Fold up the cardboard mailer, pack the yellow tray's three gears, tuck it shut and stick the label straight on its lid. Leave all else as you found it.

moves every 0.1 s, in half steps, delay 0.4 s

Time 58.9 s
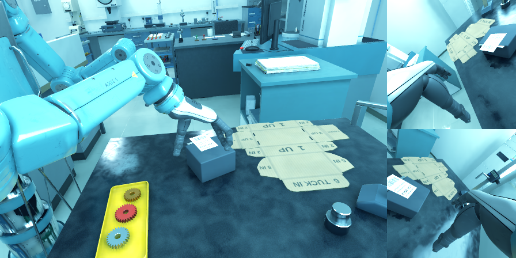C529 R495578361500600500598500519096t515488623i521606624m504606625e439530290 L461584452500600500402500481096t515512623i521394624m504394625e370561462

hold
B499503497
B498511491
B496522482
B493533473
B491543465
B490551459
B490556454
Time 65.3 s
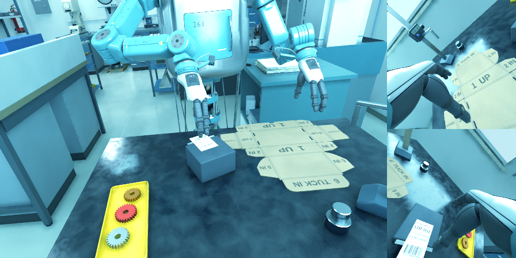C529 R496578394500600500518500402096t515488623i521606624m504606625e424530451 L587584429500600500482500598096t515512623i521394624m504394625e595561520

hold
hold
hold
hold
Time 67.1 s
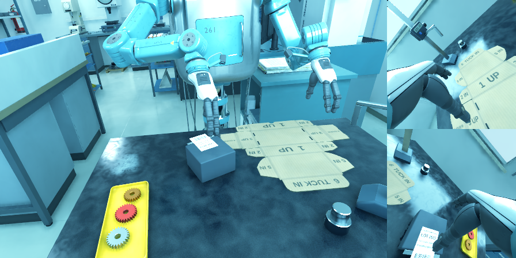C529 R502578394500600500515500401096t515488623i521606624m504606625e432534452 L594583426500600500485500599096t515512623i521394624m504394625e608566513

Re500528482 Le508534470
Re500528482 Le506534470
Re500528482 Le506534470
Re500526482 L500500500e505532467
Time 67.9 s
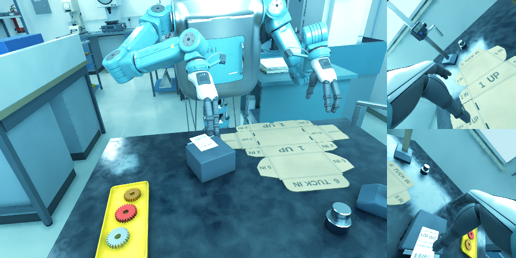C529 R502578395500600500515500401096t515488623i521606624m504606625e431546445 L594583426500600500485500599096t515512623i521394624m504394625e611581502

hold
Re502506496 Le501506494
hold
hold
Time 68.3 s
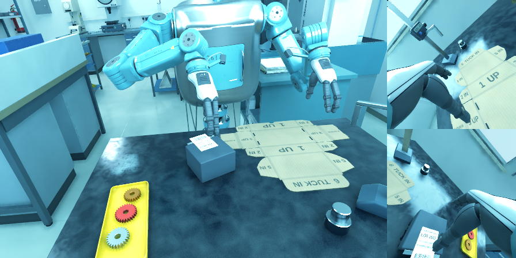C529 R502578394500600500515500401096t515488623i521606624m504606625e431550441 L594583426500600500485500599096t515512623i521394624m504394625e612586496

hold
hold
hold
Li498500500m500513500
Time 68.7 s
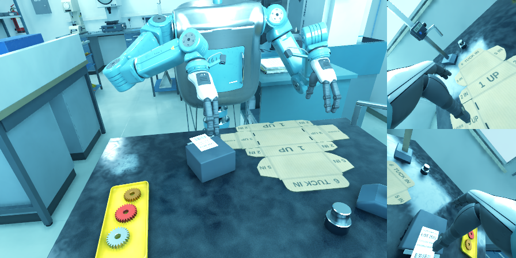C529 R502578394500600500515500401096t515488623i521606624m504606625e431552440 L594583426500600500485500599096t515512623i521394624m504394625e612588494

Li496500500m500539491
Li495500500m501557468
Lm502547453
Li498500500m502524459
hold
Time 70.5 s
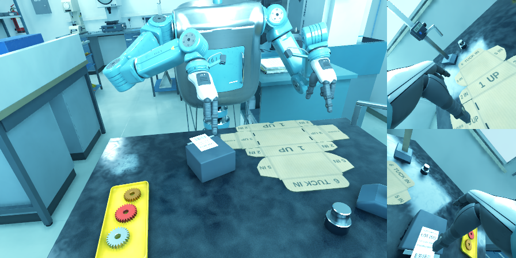C529 R502578394500600500515500401072t515488623i516604624m505546588e431552440 L594583426500600500485500599071t515512623i516395624m506457575e612588494

R535530524499468497500t500511501i500489501 L489522510500530500500t500489501i500511501
R539534525499462497500t500512500i500487497 L488524512500534500500t500488500i500513497
R538534523499462497500t500511495i500487490 L488524512500536500500t500489495i500513490
R536534522499462497500t500512488i501486483 L488526512500536500500t500489489i500507494
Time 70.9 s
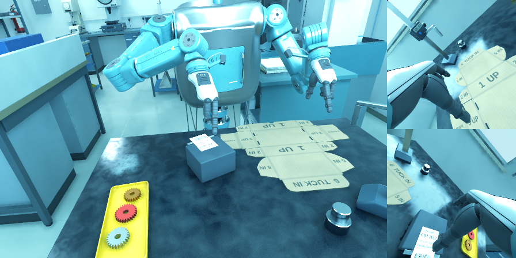C529 R502578395500600500517500401070t515488623i516604624m506543575e431552440 L594584426500600500487500599070t515512623i516395624m506457575e612588495

R536532522499462497500t500512483i501489485 L488526512502536501500t500495493i500504492
R534532521499462497500t500509486i500497492 L488526512502536501500t500498495
R533530518499462497500i500497498 L488524512500536500500t500498499i500502499
R532530517499462497500t500504497 L488524512500536500500t498499498i500500499
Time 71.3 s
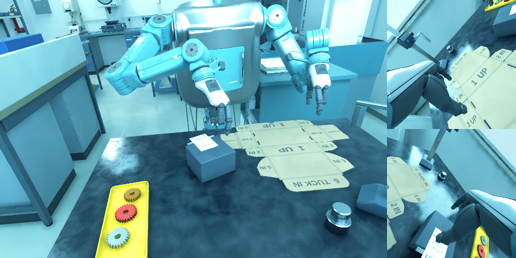C529 R510585399501600499541498409046t515503624i515587622m506543575e431556442 L591589428500600500511500599047t515497624i515413622m506457575e614589501

R530528517497462496500t500502500i501495499m500500499 L488524512500536500500t499499498
R530528517497462496500t500501500i500499500 L488526512500536500500t500500498
R529526518499462497500e509500495 L488526512500534500500
R528526516498464499500 L488524512500534500500
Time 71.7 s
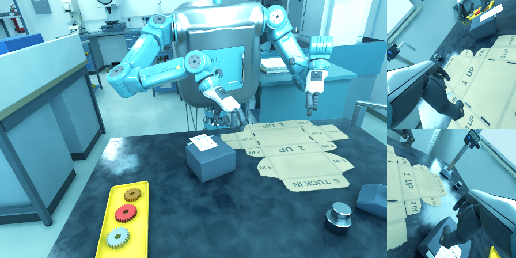C529 R518592404503600499565497424029t516516607i516577608m506543575e432559443 L588594431500600501537499593038t516490616i515417615m506457575e617589506

R526526515498464499500i500501500 L488524512502536501500
R526526515499462497500m500500501 L488526512503536499500
R527524513499462497500 L489524510501536498500
R527524513499462497500 L488524512500536500500e499500497
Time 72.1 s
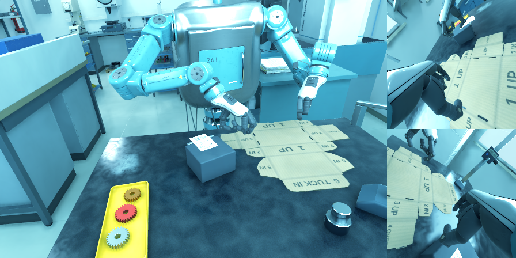C529 R525598408505600499584495446025t516518607i516574608m506543574e433560444 L586599433501600500560499580037t515489614i515417614m506457575e619588509

R524522514499462497500 L488524512500536500500
R522522510499462497500 L489526510500536500500
R520526510498466499500 L492532507500530500500
R516536508498474499500 L495550506502518501500
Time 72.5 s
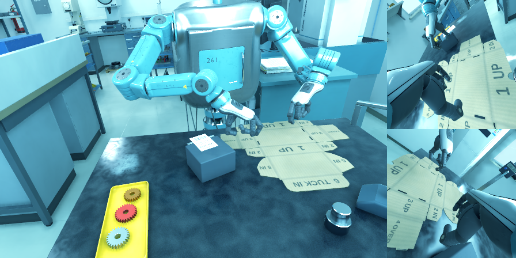C529 R530604411507600499595493471026t516518607i516575608m506543574e437561442 L583605436502600501579498561037t515489613i515417614m506457575e621587509

R512544508498482499500 L495556506
R506552505 L496546503500502500500
R501548503 L498532499
R500526500 L500526500
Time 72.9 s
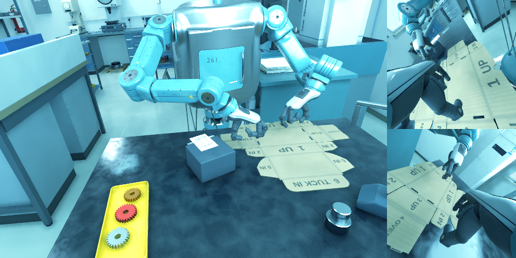C529 R535609413508600500600492497026t516518607i516575608m506543575e443562441 L581611438502600500592498539037t515489613i515417614m506457575e621587508

L502520501
L502520501
L502520501i499499502
hold
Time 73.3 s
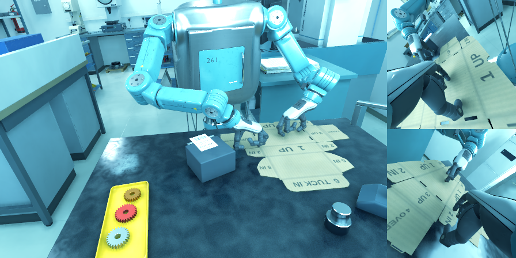C529 R537619414509600500599491505026t516518607i516575608m506543575e446566443 L580620439501600501593499536037t515489613i515417614m506457575e620589510

Lt500500501
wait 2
R500502496
Li499498503
R502500496
Lt500499502i499497503
hold
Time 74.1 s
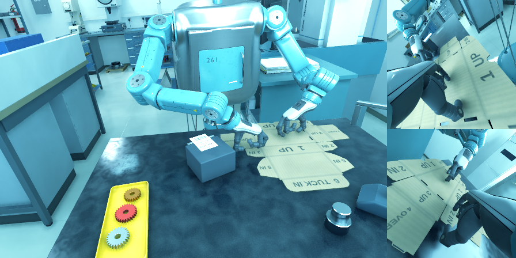C529 R537619414509600500599491505026t516518607i516575608m506543575e446567443 L580620439501600500593499536037t515490613i515418613m506457575e620589510

R501502498
R504512500 L504524502t500498501i499496502
R509524500
R509522500 L504526500i499495502
R510510498
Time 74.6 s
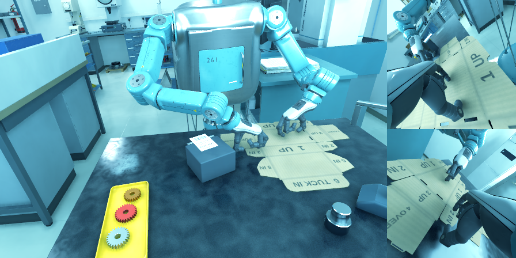C529 R537619414509600500599491505026t516518607i516575608m506543575e447567443 L580620439501600500593500536037t515490613i515419614m506457575e620589511

R512506499
R512506499t501501500 Li499495502
R507502499 Lt500498501
R505496498
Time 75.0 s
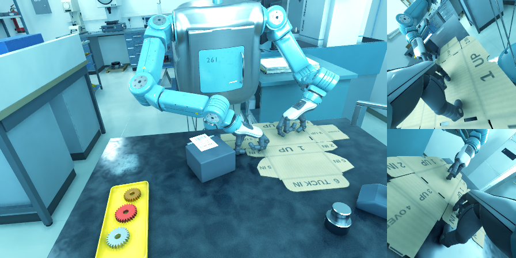C529 R538622414509600500599491505026t516518606i516575608m506543575e448568444 L580620439501600499593500536037t515490613i515418614m506457575e620589511

R505490498501500498500 Li498494502
R505482498500500496500
R507476499501500489500
R512470499502500483500
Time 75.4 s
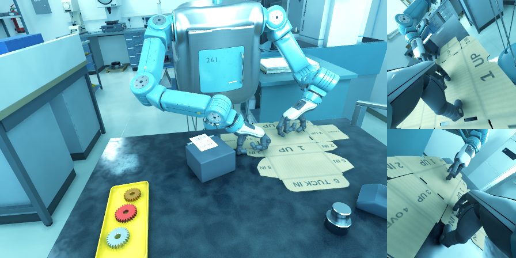C529 R539622414508600500600492505026t516518607i516575608m506543575e450568443 L580620439501600499593500536037t515490613i515418614m506457575e620589511

R515468501503500479500t500502499e488500503
R521466501502500477500 Li498493502
R529468501502500477500
R532472502502500477500t500503499
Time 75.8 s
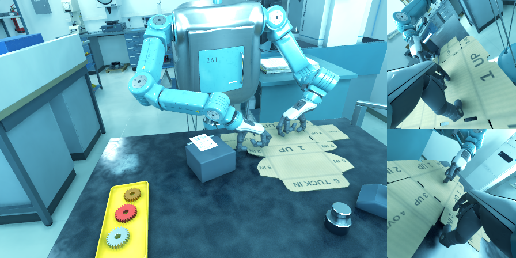C529 R540618414513599500599487505026t516517607i516575608m506543575e448568443 L580620439501600499594500535037t515490613i515418614m506457575e620589511

R513490500500500491500 Li499493502
R483510498500500509500
R468528498499500520500
R469542496500500522500t500499500
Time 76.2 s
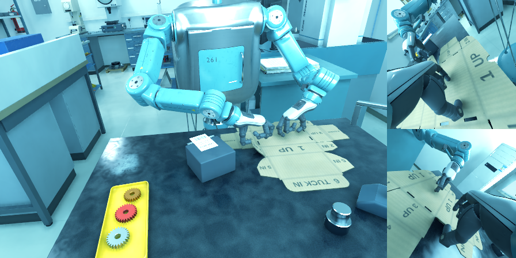C529 R544610414529596501596471504026t517518606i516575608m506543575e446568444 L580620439501600499594500535037t515489613i515418614m506457575e620589511

R480550495499500520500t500499501 Li498493503
R491548496500498513500
R501536498499498506500
R505522498t500499500
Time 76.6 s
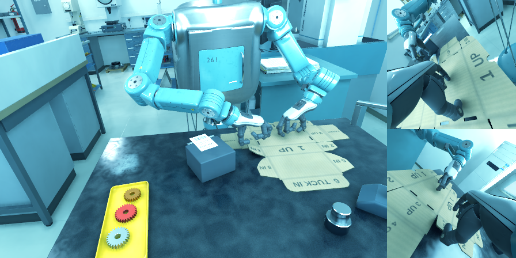C529 R541613415522597501597478505024t516520606i516575608m506543575e445568444 L580620439501600499594500535037t515489613i515417614m506457575e620589511

R512512497
R519506498 Li498492502
R524504501500500504500
R527502500501500507500
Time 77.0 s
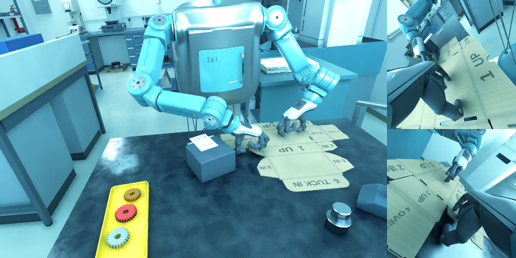C529 R539622414514599501599486505025t516519607i516575608m506543575e447569445 L580620439500600499594500535037t515489613i515418614m506457575e620589511

R529488496501500507500
R528468493500502504500
R532462493498500504500
R539468497 Li498492502
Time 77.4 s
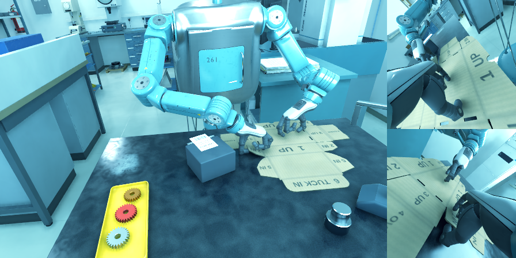C529 R542622414512599500599488505026t516518606i516575608m506543575e450569444 L580620439500600499594500535037t515489613i515418614m506457575e620589511

R547480498502500501500e538482490
R549494499
R545508499t500501500 Li498491502
R540520499
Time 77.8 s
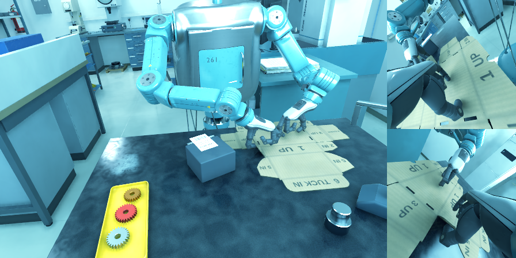C529 R549616414509600500599491505026t516518607i516575608m506543575e456566441 L580620439500600499594500535037t515489613i515417614m506457575e620589511

R531526500
R522526500
R516522499
R512518499
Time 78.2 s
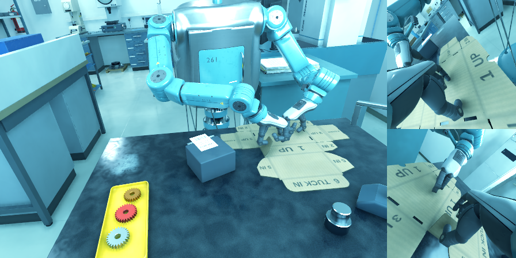C529 R558615414508600501600492505026t516518607i516575608m506543575e465564440 L580620439500600499594500535037t515489613i515417614m506457575e620589511

Lt500498500
hold
Lt500499500
hold
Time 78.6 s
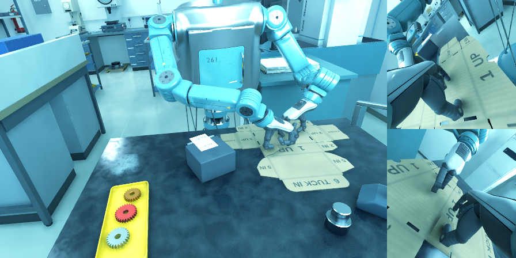C529 R563620415508600501600492505025t516518607i516575608m506543575e471565442 L580620439500600499594500535036t515489613i515417614m506457575e620589511

hold
Rt500500499
R502504496
R500506496
hold
Rt499500500
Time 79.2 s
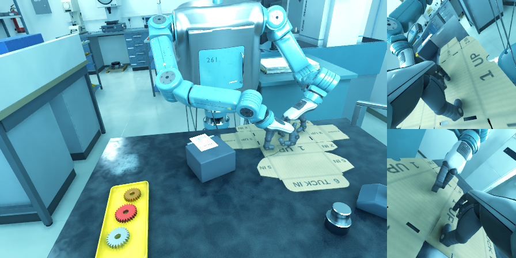C529 R563620415508600501600492505025t516519607i516575608m506543575e472565442 L580620439500600499594500535037t515489613i515417614m506457575e620589511

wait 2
R483484494500500504500t500499501
R464468492499500506500
R449470491
R443480495
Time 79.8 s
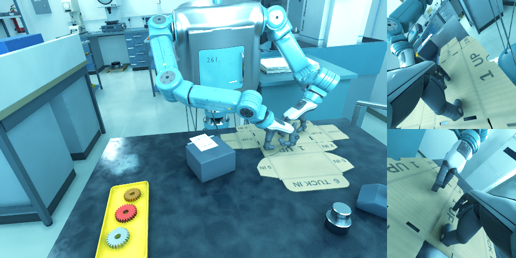C529 R563620414508600501600492505025t516519606i516575608m506543575e472566442 L580620439500600499594500535037t515489613i515417614m506457575e620589511

R447472494502500501500
R454462502
R464476538e445492500
R470500576501500498500e439508511
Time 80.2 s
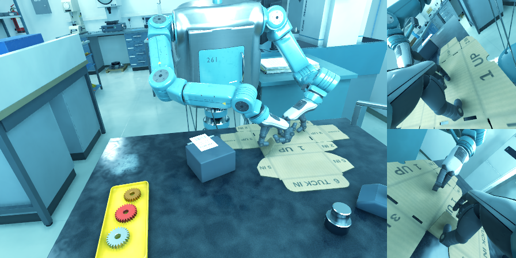C529 R556615414506600500600494505026t516518607i516575608m506543575e465564440 L580620439500600499594500535037t515489613i515417614m506457575e620589511

R472514595
R473516598
R473514598501500498500
R473514598502500496500 Li498492503
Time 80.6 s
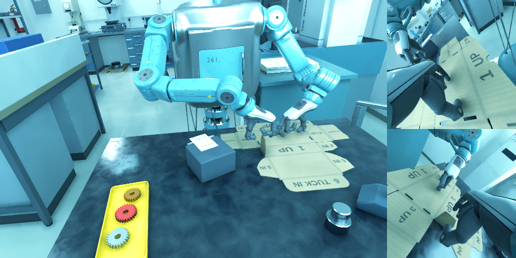C529 R546609417505600500600495505026t516518607i516575608m506543575e453562439 L580620439500600499594500535037t515489613i515417614m506457575e620589511

R475520592
R479528581
R487540549503498499500
R494546517
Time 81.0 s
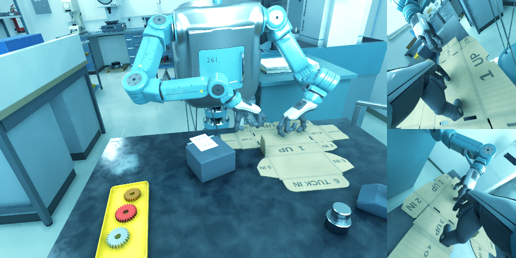C529 R541611435507600499600493505026t516518607i516575608m506543575e442567444 L580620439500600499594501535037t515489613i515417614m506457575e620589511

R500534500
hold
Lt499499501
hold
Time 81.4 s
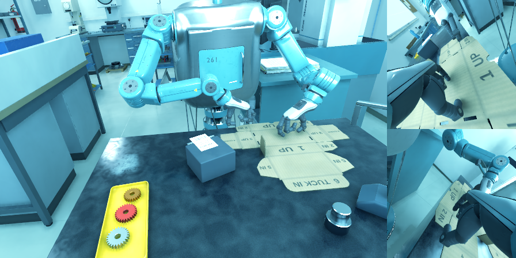C529 R535617455509600500600491505026t516518607i516575608m506543575e436573451 L580620439500600499594501535037t515489613i515417614m506457575e620589511

hold
hold
Li498491502
R502500496
hold
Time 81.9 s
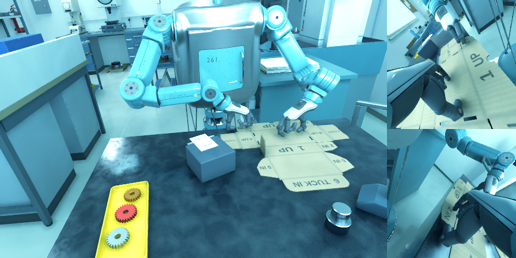C529 R535621455509600501599491505026t516518607i516575608m506543575e436574453 L580620439500600499594500535037t515489613i515417614m506457575e620589511

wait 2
R502508496 Lt499498500
R504516497
R507514499
R509506500
R510506498 Lt499499501
R510506498 Li498491503
R505502498
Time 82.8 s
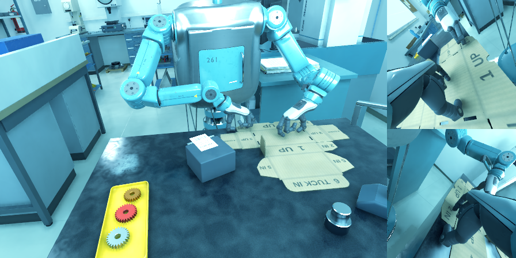C529 R536622455509600500599491505026t516518606i516575608m506543575e436575453 L580620439500600499594500535036t515489613i515417614m506457575e620589511

R504496497t500501500
R504488497501500498500
R505482498501500494500
R507476499501500489500
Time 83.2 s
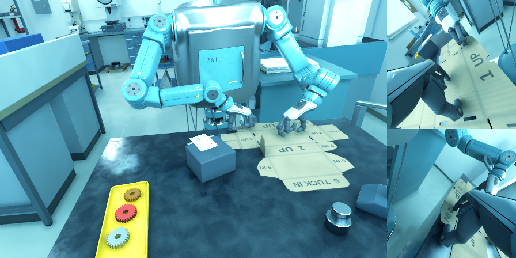C529 R537622455508600500600492505026t516518607i516575608m506543575e438575452 L580620439500600499594501535036t515488613i515417614m506457575e620589511

R512470499502500483500
R516468499501500479500t500502499
R521466499502500477500t500503498
R529468501502500477500 Li498490502
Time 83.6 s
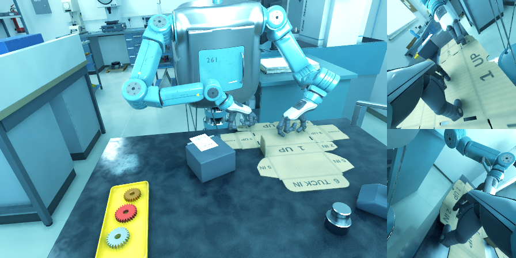C529 R538621455509600500599491505026t516518607i516575608m506543575e437575452 L580620439500600499594501535036t515489613i515417614m506457575e620589511

R530476501501500479500t499503499 Lt498498500
R507494499501500494500t500502499
R477514498501500512500
R464532496499500521500 Li499490503
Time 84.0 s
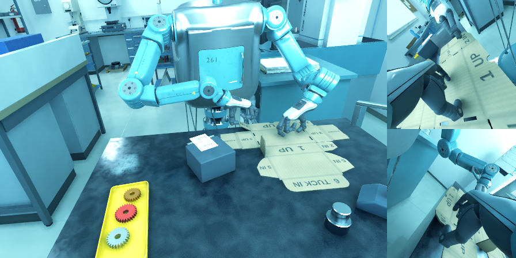C529 R540613455524597501597476505027t517517607i516575608m506543575e434574453 L580620439500600499594500535036t515489613i515418614m506457575e620589511

R470544494499500521500t500499501
R482550496500500518500 Lt499500501
R492546498501500512500t500498501e510502498 L500524500
R501534498499500506500 Li498490503
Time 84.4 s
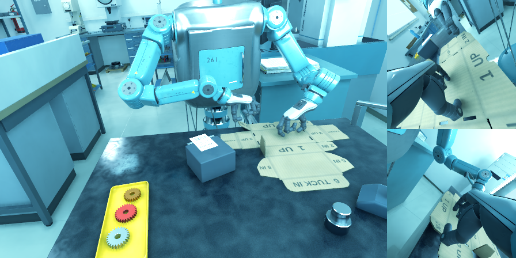C529 R541611455527596501596473505024t516520605i516575608m506543575e433575454 L580620439500600499594501535036t514488612i515417614m506457575e620589511

R508518497
R516508499
R521506499502500501500
R525506499503500504500 Lt500501500
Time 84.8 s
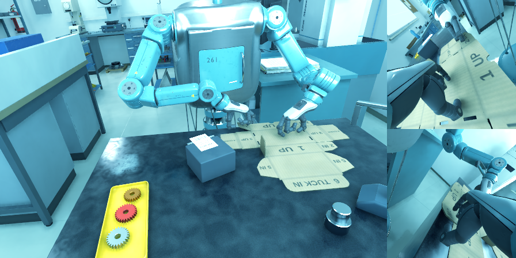C529 R536620455515599501599485505025t516519606i516575608m506543575e434575454 L580620439499600499593501536036t514488613i515417614m506457575e620589511

R527500500501500507500
R527484504499500506500
R526466506500500504500 Li498489502
R531462504
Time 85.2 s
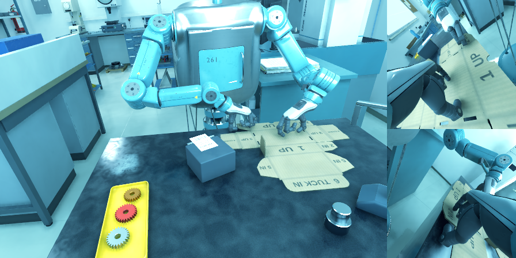C529 R539622455514599500599486505026t516518606i516575608m506543575e437576453 L580620439500600499593501536036t514488613i515417614m506457575e620589511

R541470502
R547482500t500501500
R548496501 Lt501501501
R545510499
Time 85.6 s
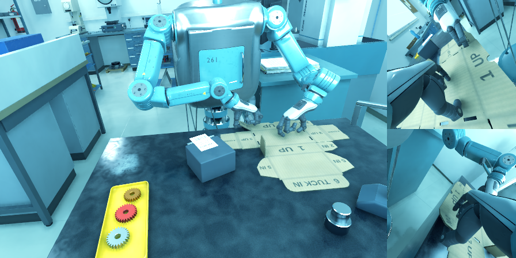C529 R544619456509600500599491505026t516518606i516575608m506543575e444576450 L580620439499600499594501535036t514488612i515418614m506457575e620589511

R539520501
R529524501
R521524499
R514520498t499501500 Li498488502
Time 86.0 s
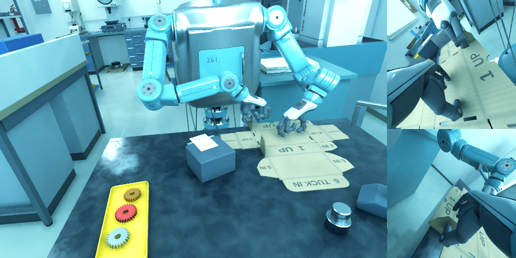C529 R553614457509600501599491505026t516518607i516575608m506543575e454575448 L580620439499600499594501535036t514488612i515417614m506457575e620589511

R510516498
R504510497
hold
hold
